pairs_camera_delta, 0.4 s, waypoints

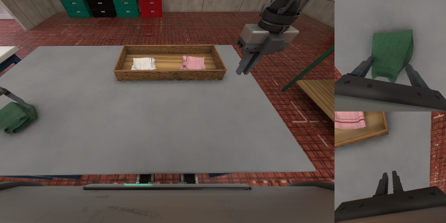R 253 -138 371, 0 55 83, 100 -1 1, 13. L -562 10 398, 0 56 83, 49 -72 49, 89. Base. Head 0 56. Camera 1173, 0 -56 -83

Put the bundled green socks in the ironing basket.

L: position x=-1 y=+13 z=+19 grip=+21 | base forward=+0 left=+0 turn_left=+0.0 | head pan=+0.0 tilt=-0.1
